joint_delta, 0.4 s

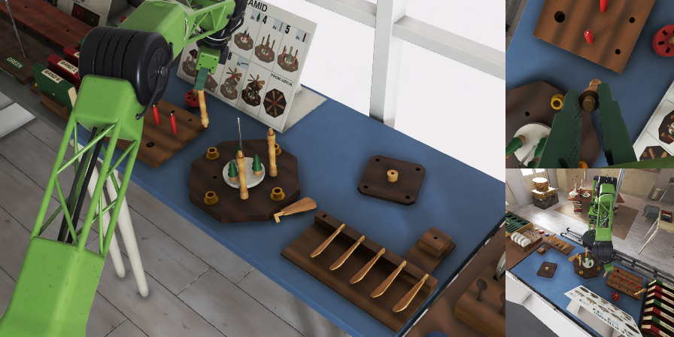R joints -9 54 58 20 74 67, 1044 243 940, -14 31 -94, 90 43 1, 18. Torso joints 557. Base. Camera -95 -575 1950, 63 37 -68, 46 -89 -6

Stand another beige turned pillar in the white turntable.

R551479552467530318482
